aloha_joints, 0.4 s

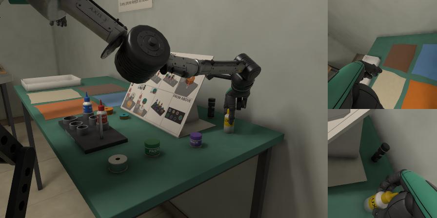R joints -2 47 43 52 66 -63 -57, 308 -721 53, 0 0 -100, 99 -11 0, 27, tips 15 25 124, 24 67 126, 6 66 125, -10 40 60, -21 40 54. L joints 65 -10 -28 73 5 -101 30, 596 -20 379, 1 0 -100, -100 0 -1, 96, tips 15 12 123, 21 -106 124, 4 -106 125, -13 -107 122, -28 -104 102. Torso joints 374. Base. Camera -471 -507 334, 95 2 -30, 3 -100 0
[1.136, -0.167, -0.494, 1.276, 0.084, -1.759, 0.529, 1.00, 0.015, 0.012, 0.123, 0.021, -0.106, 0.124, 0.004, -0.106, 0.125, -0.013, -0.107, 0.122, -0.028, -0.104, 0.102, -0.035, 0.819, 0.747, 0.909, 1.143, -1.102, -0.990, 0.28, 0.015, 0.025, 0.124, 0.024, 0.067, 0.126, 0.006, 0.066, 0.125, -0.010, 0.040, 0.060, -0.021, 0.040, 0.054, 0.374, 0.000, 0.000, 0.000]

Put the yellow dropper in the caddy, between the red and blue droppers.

[1.135, -0.166, -0.494, 1.278, 0.084, -1.760, 0.529, 1.00, 0.015, 0.012, 0.123, 0.021, -0.106, 0.124, 0.004, -0.106, 0.125, -0.013, -0.107, 0.122, -0.028, -0.104, 0.102, -0.070, 0.825, 0.772, 0.971, 1.141, -1.134, -0.946, 0.13, 0.016, 0.037, 0.121, 0.023, 0.061, 0.124, 0.006, 0.062, 0.123, -0.010, 0.041, 0.057, -0.021, 0.041, 0.051, 0.374, 0.000, 0.000, 0.000]
